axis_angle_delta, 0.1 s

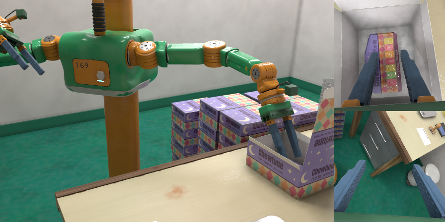R 308 -88 244, 18 76 -63, 89 14 43, 80. L 279 650 67, 41 40 -82, 71 -71 1, 38. Camera 1120 576 495, -89 -28 -37, -30 95 0

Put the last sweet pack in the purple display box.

right position: 0.0 0.0 0.0; rotation: 0.79 -0.61 -0.04 0.1
left position: -0.5 -1.1 4.8; rotation: 0.65 -0.70 -0.31 0.2
